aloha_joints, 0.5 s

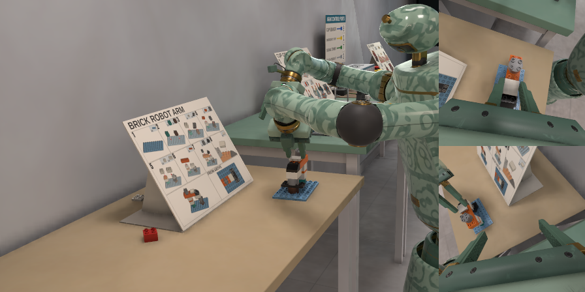R joints 120 70 -81 125 -107 82 -11, 534 -225 942, 41 40 -82, 70 -71 0, 109. L joints 113 28 -88 99 -83 79 -70, 506 -10 873, -23 -54 -81, -92 40 -1, 31. Torso joints 134. Base. Camera 708 1354 1230, 1 -97 -23, -100 0 -5
[1.974, 0.494, -1.543, 1.721, -1.453, 1.374, -1.227, 0.28, 2.101, 1.224, -1.410, 2.175, -1.859, 1.431, -0.192, 0.99, 0.134, 0.000, 0.000, 0.000]

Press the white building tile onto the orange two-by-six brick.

[1.952, 0.494, -1.554, 1.719, -1.466, 1.355, -1.231, 0.19, 2.100, 1.222, -1.411, 2.171, -1.859, 1.430, -0.194, 0.99, 0.134, 0.000, 0.000, 0.000]
